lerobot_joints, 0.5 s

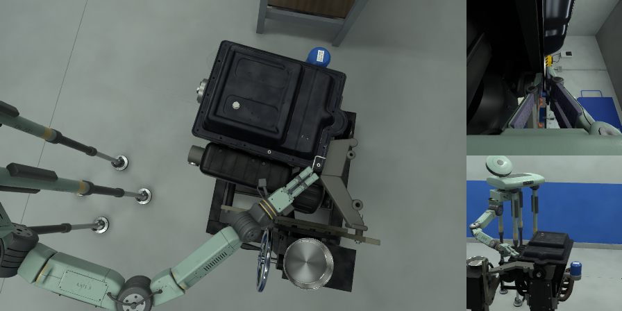R joints -27 78 -86 66 -139 -2 -54, 523 797 944, -7 100 0, 0 0 100, 4. Torso joints 617. Camera 476 552 1885, -14 9 -99, 56 83 0
{"j1.pos": -26.9, "j2.pos": 77.7, "j3.pos": -86.1, "j4.pos": 66.4, "j5.pos": -138.6, "j6.pos": -1.6, "j7.pos": -54.0, "grip.pos": 3, "t1.pos": 617.4}

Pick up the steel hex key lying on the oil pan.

{"j1.pos": -26.7, "j2.pos": 75.7, "j3.pos": -81.7, "j4.pos": 68.7, "j5.pos": -138.5, "j6.pos": 3.4, "j7.pos": -54.1, "grip.pos": 0, "t1.pos": 617.3}
